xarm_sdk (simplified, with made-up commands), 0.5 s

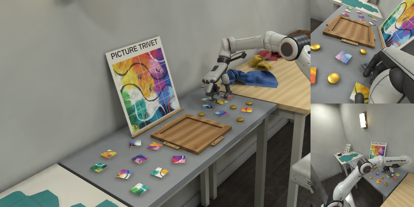R 665 49 839, -25 3 -97, 10 99 1, 29, tips 23 31 155, 23 101 157, 9 62 106, -14 57 94, -31 55 85. Base. Camera -401 1234 1528, 74 -54 -40, -61 -79 -8
arm.set_servo_cartesian([664.5, 48.6, 839.3, 179.7, -14.8, 174.3])
arm.set_gripper_position(180)
arm.move_thumb(22.7, 31.3, 155.4)
arm.move_index(23.3, 101.3, 156.9)
arm.move_middle(8.7, 61.7, 105.5)
arm.move_ring(-13.9, 57.2, 93.5)
arm.move_little(-30.6, 55.4, 84.7)
base.move(0.0, 0.0, 0.0)

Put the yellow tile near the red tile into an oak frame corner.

arm.set_servo_cartesian([666.6, 37.4, 832.0, 179.4, -14.7, 173.8])
arm.move_thumb(23.5, 31.6, 155.5)
arm.move_index(23.4, 101.3, 156.8)
arm.move_middle(8.7, 61.8, 105.6)
arm.move_ring(-14.0, 57.4, 92.8)
arm.move_little(-30.3, 55.6, 84.7)
